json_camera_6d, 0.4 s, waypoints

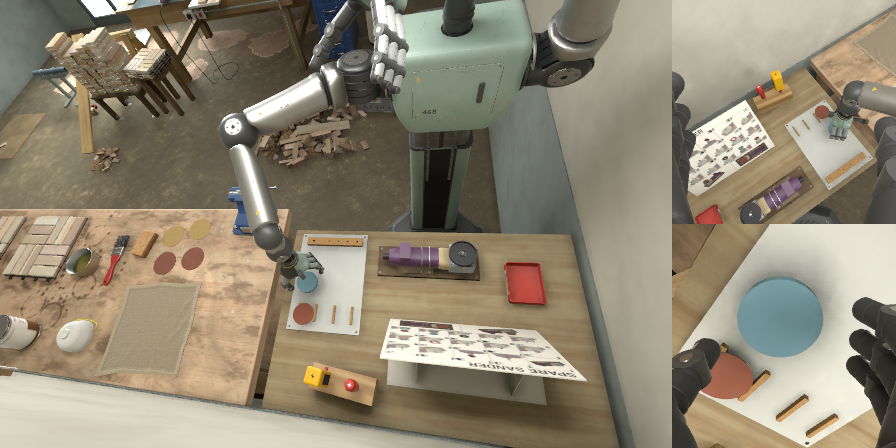R -108 178 1115, 21 47 86, 77 -62 15, 92, tips 0 -56 145, 23 54 147, 0 54 147, -23 54 147. L 20 -232 492, -33 90 29, -68 -44 59, 126, tips 0 76 145, 23 -74 147, 0 -74 147, -23 -74 147. Base. Camera 1087, -21 -48 -85
{"right": {"position": [-0.108, 0.178, 1.115], "rotation": [-0.604, -0.625, 0.495, 0.769, -0.621, 0.154], "gripper": 0.092, "thumb": [0.000, -0.056, 0.145], "index": [0.023, 0.054, 0.147], "middle": [0.000, 0.054, 0.147], "ring": [-0.023, 0.054, 0.147]}, "left": {"position": [0.020, -0.232, 0.492], "rotation": [-0.656, 0.003, -0.755, -0.679, -0.438, 0.589], "gripper": 0.126, "thumb": [0.000, 0.076, 0.145], "index": [0.023, -0.074, 0.147], "middle": [0.000, -0.074, 0.147], "ring": [-0.023, -0.074, 0.147]}, "base": [0.000, 0.000, 0.000]}

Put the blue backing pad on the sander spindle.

{"right": {"position": [-0.109, 0.183, 1.122], "rotation": [-0.603, -0.625, 0.495, 0.770, -0.617, 0.159], "gripper": 0.092, "thumb": [0.000, -0.056, 0.145], "index": [0.023, 0.055, 0.147], "middle": [0.000, 0.054, 0.147], "ring": [-0.023, 0.055, 0.147]}, "left": {"position": [0.021, -0.232, 0.492], "rotation": [-0.656, 0.002, -0.755, -0.679, -0.438, 0.589], "gripper": 0.126, "thumb": [0.000, 0.076, 0.145], "index": [0.023, -0.074, 0.147], "middle": [0.000, -0.074, 0.147], "ring": [-0.023, -0.074, 0.147]}, "base": [0.000, 0.000, 0.000]}
